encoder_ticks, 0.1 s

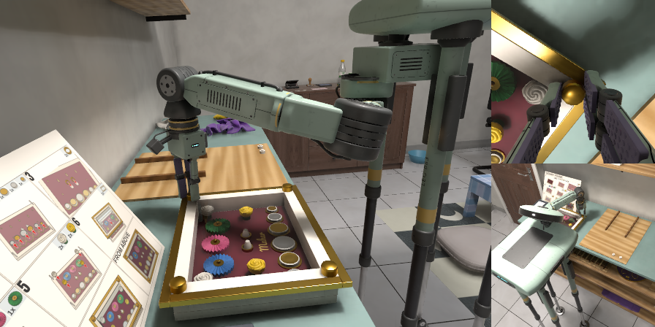R joints -68 97 77 101 -99 -101 112, 702 147 72, 1 0 -100, 54 -84 1, 24. Torso joints 570. Base. Camera 621 828 383, -7 -93 -35, -99 9 -5
1270,3151,2920,3200,920,900,3326,24,570,0,0,2048

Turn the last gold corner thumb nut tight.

1270,3151,2920,3200,920,900,3324,35,570,0,0,2048
